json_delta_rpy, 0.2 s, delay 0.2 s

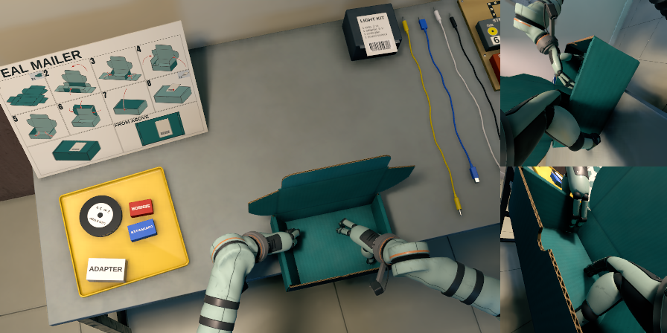R 466 -84 813, 2 2 -100, 89 46 3, 81, tips 13 -8 103, 18 89 104, 4 90 105. L 517 85 831, 38 -9 -92, 4 100 -8, 37, tips 13 -15 104, 18 -66 106, 4 -64 105. Base. Camera 219 216 2143, 34 -8 -94, -23 -97 0

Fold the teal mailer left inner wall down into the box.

{"left": {"position": {"x": -0.5, "y": 1.5, "z": 1.0}, "grip": 0.37, "thumb": {"thumb_x": 0.1, "thumb_y": -1.9, "thumb_z": 0.0}}}
